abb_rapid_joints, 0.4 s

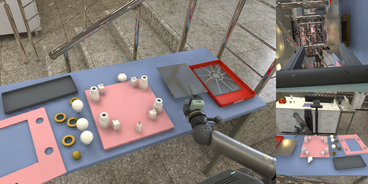R joints -51 -48 -29 137 -108 54 0, 412 -117 962, 92 -38 -8, -9 1 -100, 76. Torso joints 136. Base. Camera -72 414 1626, 62 -34 -71, -41 -91 8
MoveAbsJ [-51.5,-47.6,-29.1,137.3,-107.5,54.4,-0.5], vmax, fine, tool0;
g_MoveTo 76.0;
Set_torso [136.2];
Set_base [0.0,0.0,0.0];

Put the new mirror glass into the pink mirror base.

MoveAbsJ [-52.1,-46.6,-32.4,138.9,-112.1,53.4,3.0], vmax, fine, tool0;
Set_base [0.0,0.1,0.0];
